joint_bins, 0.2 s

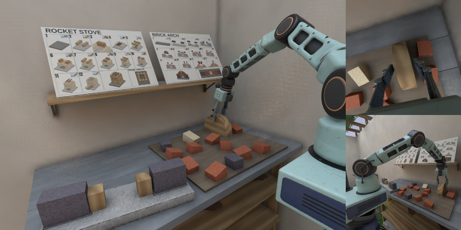R joints 44 59 34 69 -30 43 -9, 682 -269 895, 32 0 -95, 0 -100 0, 67. Torso joints 367. Base. Camera -68 524 1222, 81 -51 -27, -54 -84 -5

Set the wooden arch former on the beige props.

128 128 128 128 128 128 128 74 128 128 128 128
